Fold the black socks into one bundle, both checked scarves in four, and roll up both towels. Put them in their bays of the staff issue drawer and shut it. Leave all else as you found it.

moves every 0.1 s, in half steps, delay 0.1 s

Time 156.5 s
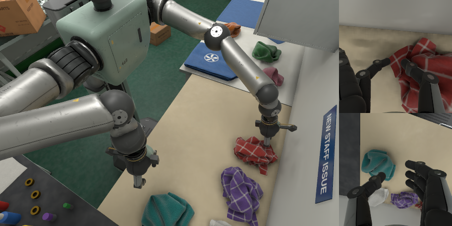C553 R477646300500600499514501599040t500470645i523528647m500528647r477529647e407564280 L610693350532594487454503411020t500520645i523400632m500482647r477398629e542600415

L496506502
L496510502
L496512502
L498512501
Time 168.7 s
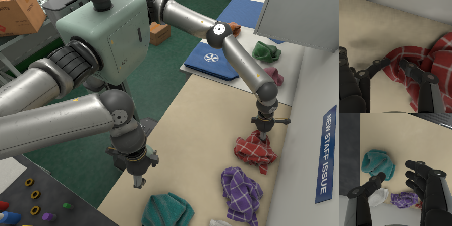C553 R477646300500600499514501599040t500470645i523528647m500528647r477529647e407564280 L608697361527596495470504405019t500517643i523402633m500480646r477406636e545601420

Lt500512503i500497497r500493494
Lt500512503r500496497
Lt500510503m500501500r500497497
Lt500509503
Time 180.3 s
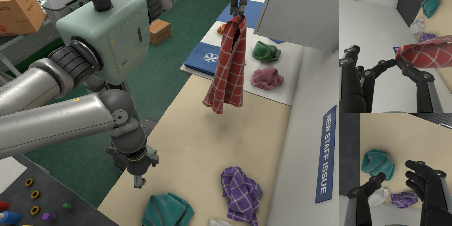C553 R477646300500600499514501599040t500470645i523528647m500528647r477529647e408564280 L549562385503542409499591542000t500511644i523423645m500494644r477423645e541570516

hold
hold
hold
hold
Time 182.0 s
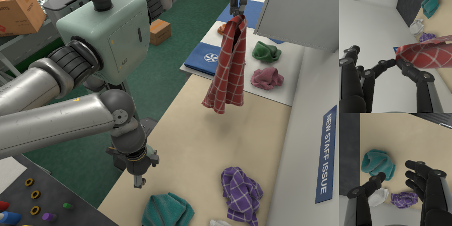C553 R477646300500600499514501599040t500470645i523528647m500528647r477529647e408564280 L549562385503542409499591542000t500511644i523423645m500494644r477423645e541570516

hold
hold
hold
hold
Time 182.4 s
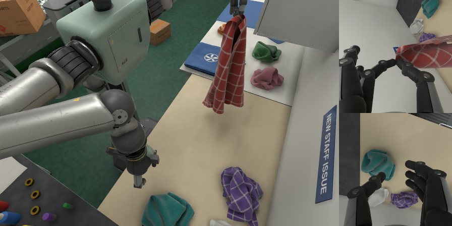C553 R477646300500600499514501599040t500470645i523528647m500528647r477529647e408564280 L549562385503542409499591542000t500511644i523423645m500494644r477423645e541570516

hold
hold
hold
hold
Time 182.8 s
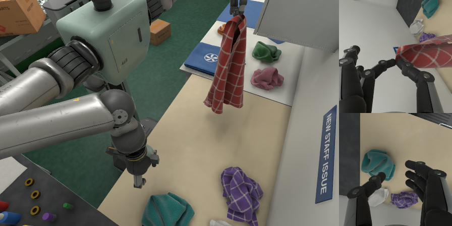C553 R477646300500600499514501599040t500470645i523528647m500528647r477529647e408564280 L549562385503542409499591542000t500511644i523423645m500494644r477423645e541570516

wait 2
Ri500501500
Rt500492502i500513503m500507502r500513503
Rt500477505i500537501m500523504r500537501
Rt500466503i500554494m500535502r500555494
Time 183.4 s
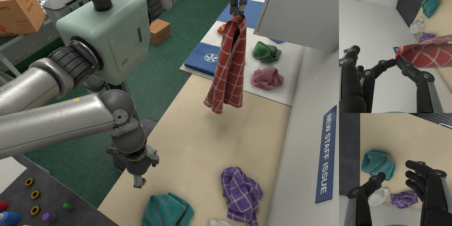C553 R477646300500600499514501599042t500469645i523531647m500529647r477531648e408564280 L549562385503542409499591542000t500511644i523423645m500494644r477423645e541570516

Rt500462498i500559481m500534498r500558482
Rt500473496m500526496r500540481
Ri500519489
Rt500490497i500509493
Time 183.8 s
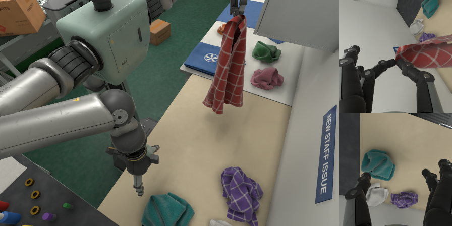C553 R477646300500600499514501599117t500433648i523594636m500567648r477594636e408564280 L549562385503542409499591542000t500511644i523423645m500494644r477423645e541570516

Rt500495498r500504496
Rt500498499m500499500r500504496 L498498501
R508496498507510501500t500504500m500496500 L502498490500498500500
R520496494516522501500t500507500m500492500 L507500478500494500500
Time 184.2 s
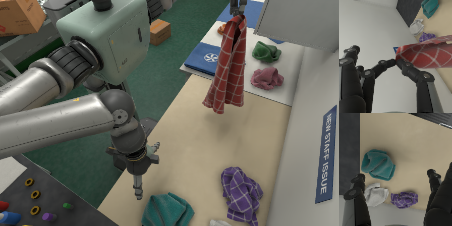C553 R477646300500600499514501599126t500425645i523602630m500574647r477598633e408564280 L549562385503542409499591542000t500511644i523423645m500494644r477423645e541570516

R526496493522528500500t500510499m500490499 L510500472502494499500
R526496493523530501500t500510499m500490499 L510498472500494500500
R526494493523532501500t500509499m500490499 L508496473500492500500
R525494496522530500500t500507500m500490500 L508498476499492498500e508484477
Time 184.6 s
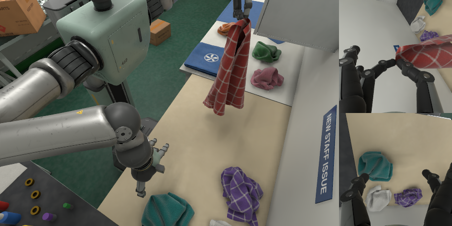C553 R483645299500599514533487593109t500435645i523602629m500562647r477598633e410565280 L551562379506542410497591542000t500511644i523423645m500494644r477423645e544567511

R526494498522530500500t500506500m500489500 L506498477499492498500
R524494499522530500500t500506500m500489500 L506498477500492500500
R524494499523530501500t500507500m500488500 L508498476500494500500
R524496499522530502500t500508499m500488500 L508498476500494500500
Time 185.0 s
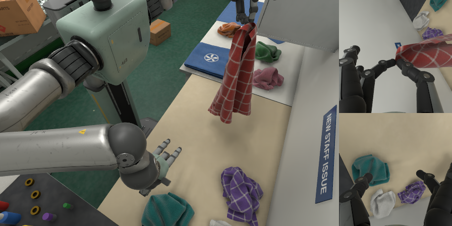C553 R489644298505595530553472580089t500443645i523602629m500550646r477598633e411567279 L553562374512542410495591542000t500511644i523423645m500494644r477423645e545564506

R525496500521530500500t500509499m500488500 L508500477500492500500
R525496500522530500500t500509500m500488500 L508498480499492498500
R523496501522530500500t500509500m500495500 L506498481499494498500
R524496503522530500500t500509500m500495500 L505498479500494500500
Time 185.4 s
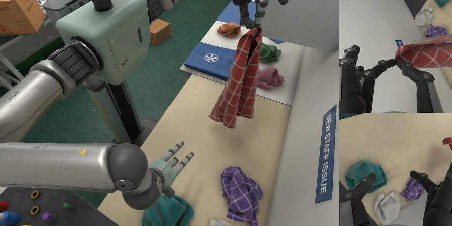C553 R495643298512589543570461560067t500451645i523602629m500536646r477598633e411570278 L556562368517542411493591542000t500511644i523423645m500494644r477423645e547562501

R522496504522530500500t500509500 L508498480500492500500
R522496504522532500500t500509500e490516498 L506498481500492500500
R522496504521530500500t500503500 L505498484500492500500
R523494506521530500500t500507499i500498501m500487497r500503497 L506498486499494498500
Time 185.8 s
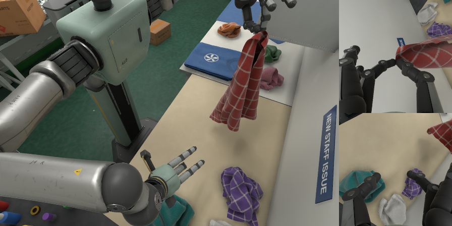C553 R501642298523581554581453535053t500461645i523602629m500531647r477598633e409574278 L557562363521543412490590542000t500511644i523423645m500494644r477423645e549560495

R523496508522530500500t500502500i500500499m500499500r500505496 L505498484499494498500
R522496507522530500500t500505500i500501499 L505498484498492501500
R522496507522532500500r500503498 L506498486498492501500
R521496509522532500500r500503497 L504498486500494500500
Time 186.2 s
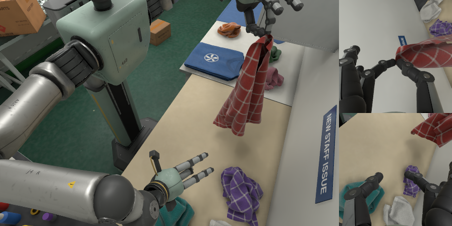C553 R506641299535572560587451509045t500465645i523602629m500527646r477600632e406579277 L559562359526542413488591541000t500511644i523423645m500494644r477423645e549558491

R519496510522530500500 L503498489500494500500
R521496509522530500500m500501500 L503498489499492498500
R522498511522530500500 L505498488499492498500
R520498512522530500500 L503498489500494500500
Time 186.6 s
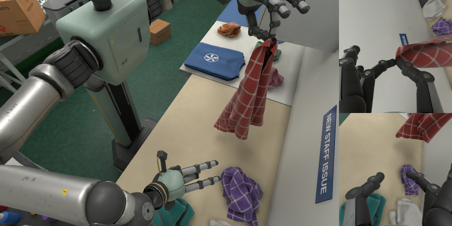C553 R511641301549562562586452480045t500467645i523603629m500530646r477602629e400585278 L560562355530542414486591540000t500511644i523423645m500494644r477423645e550556487

R520498512522532500500 L504498491500494500500
R521496514522532500500 L503498492500492500500e496486484
R519496515521530500500 L501498493500492500500
R516496514521530500500 L502496495500494500500
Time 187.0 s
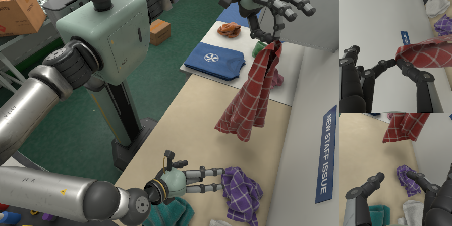C553 R517641303562552559578459453045t500468645i523603629m500530646r477603629e394589279 L562562352535542416484591539000t500511644i523423645m500494644r477423645e549554483

R517498516522530500500 L503498494500494500500
R520498517522530500500 L503498494500492500500
R519498515522530500500 L501500497499492498500
R518498517522532500500 L499498498499494498500
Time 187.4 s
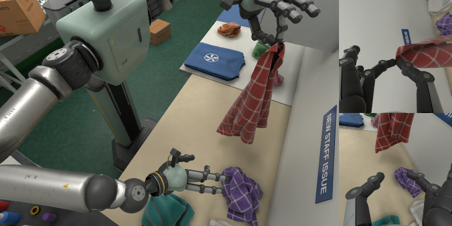C553 R521640306574543551566469431045t500468645i523603629m500530646r477603629e391591280 L562562350539543418482590538000t500511644i523423645m500494644r477423645e549551479

R517498518521532500500 L499498498500494500500
R517498518521530500500 L501498497500492500500
R517498518522530500500 L499498498500492500500
R516498521522530500500 L500498500500494500500
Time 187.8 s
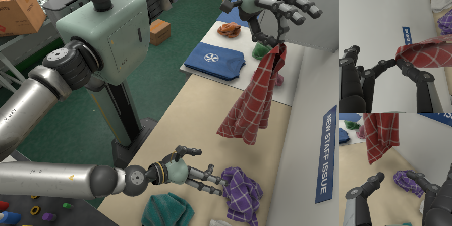C553 R526640309584537540548482414045t500468645i523603629m500530646r477603629e389593280 L563562349543542420480591537000t500511644i523423645m500494644r477423645e548550476

R516498521521530500500 L501498502500494500500
R516498521520530499500 L499498503500492500500
R516498521513520500500
R516498521506508499500e531494490
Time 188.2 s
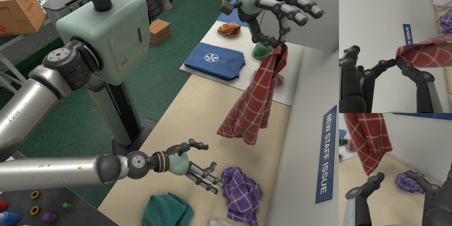C553 R530640312592531525527498404045t500468645i523603629m500530646r477603629e391594280 L563562349547543423478590537000t500511644i523423645m500494644r477423645e548548474

R519498524
R519498524
R518500526
R518496526
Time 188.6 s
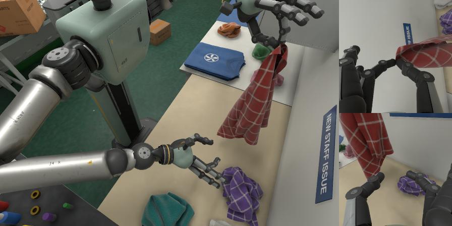C553 R534640317592531523524501403045t500468645i523603629m500530646r477603629e397593278 L563562348548543423478590536000t500511644i523423645m500494644r477423645e548547473

R517496527
R516498526
R510498519
hold
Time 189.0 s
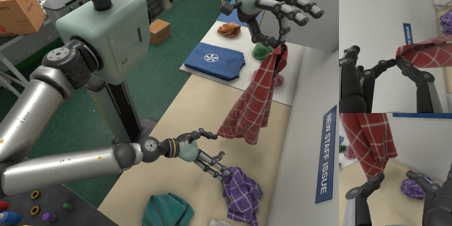C553 R538640322592531523524501403045t500468645i523603629m500530646r477603629e404593277 L563562348548543423478590536000t500511644i523423645m500494644r477423645e548547474

hold
hold
hold
hold
L500498504
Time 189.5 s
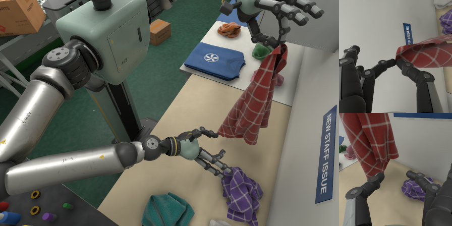C553 R538640323592531523524501403045t500468645i523603629m500530646r477603629e404593277 L563562348548543423478590536000t500511644i523423645m500494644r477423645e548547474

hold
L500498504
R499498503
hold
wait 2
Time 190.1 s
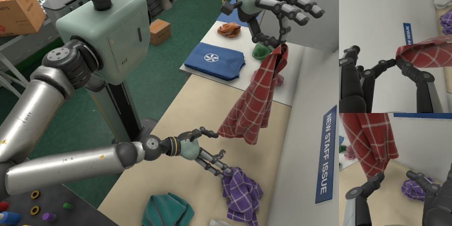C553 R538640323592531523524501403045t500468645i523603629m500530646r477603629e404593277 L563562349548543423478590536000t500511644i523423645m500494644r477423645e548547474

hold
hold
R511516512498502501500t500501500m500499500
R522534520498506501500
R528538524500506500500t500505499i500498502m500492498r500498502e563512496
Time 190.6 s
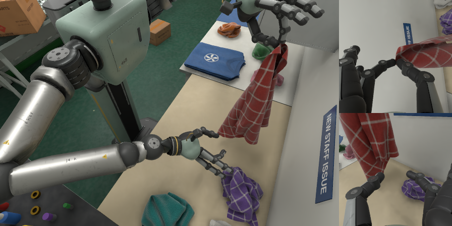C553 R540642324593531522523500403045t500468645i523603629m500530646r477603629e406593276 L563562349548543423478590536000t500511644i523423645m500494644r477423645e548547474

R526532524500506500500t500501500i500500501m500499500r500500501
R526522523500506500500t500502500m500497500
R522514525500506500500m500502501
R523506526499508498500
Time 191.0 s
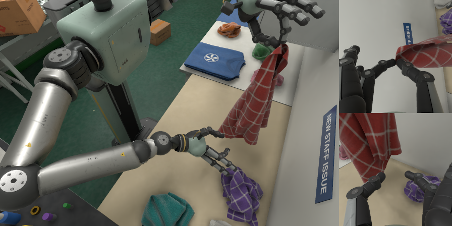C553 R546649328593531518518500402039t500470645i523602630m500527646r477602630e418596276 L563562349548543423478590536000t500511644i523423645m500494644r477423645e547548474

R524502528499510498500i500501499r500501499
R527500529500510500500
R525500530500510500500r500502498
R519498524500510500500
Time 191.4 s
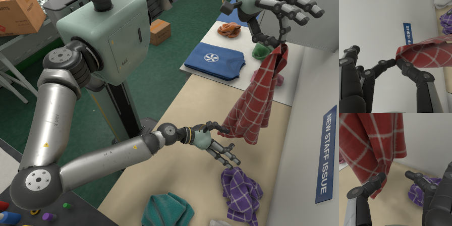C553 R552650334594531511512500401039t500471645i523601630m500528646r477601631e428599277 L563562349548543423478590536000t500511644i523423645m500494644r477423645e547548474

R511498517500508500500
R505494509
R501490506e510492502
R499482503e504486500
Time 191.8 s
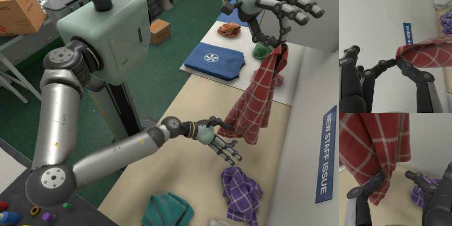C553 R554650337595531507507500400039t500471645i523601630m500528646r477601631e434600278 L563562349548543423478590536000t500511644i523423645m500494644r477423645e547548474

R499474503
R499470503e487504498
R498468501e479528500
R496480500e485526501
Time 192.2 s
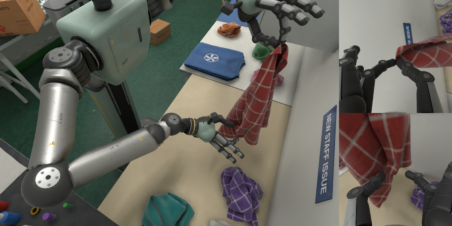C553 R554644337595531507507500400039t500471645i523601630m500528646r477601631e433599277 L563562349548543423478590536000t500511644i523423645m500494644r477423645e548547474

hold
hold
R501498502
hold
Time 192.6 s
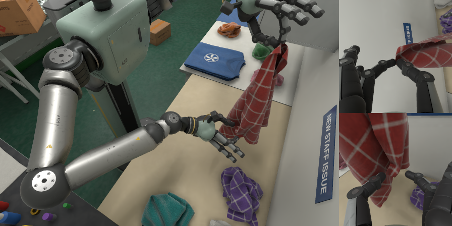C553 R554643337595531507507501400039t500471645i523601630m500528646r477601631e431602277 L563562349548543423478590536000t500511644i523423645m500494644r477423645e548547474

hold
hold
hold
hold
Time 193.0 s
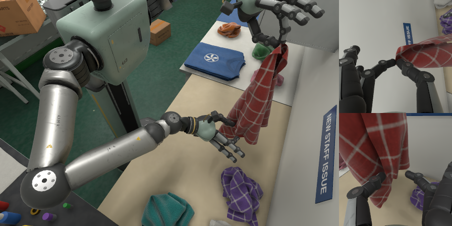C553 R554643337595531507507501400039t500471645i523601630m500528646r477601631e431602277 L563562349548543423478590536000t500511644i523423645m500494644r477423645e548547474

hold
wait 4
R503496501
R506496499e504512503
R508494498e502518504
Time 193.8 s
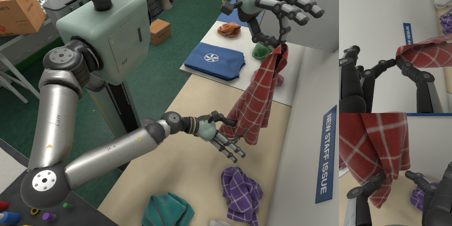C553 R555642337595531507507500400039t500471645i523601630m500528646r477601631e431601277 L563562349548543423478590536000t500511644i523423645m500494644r477423645e548547474

R506496499e502518504
R504496500
hold
hold
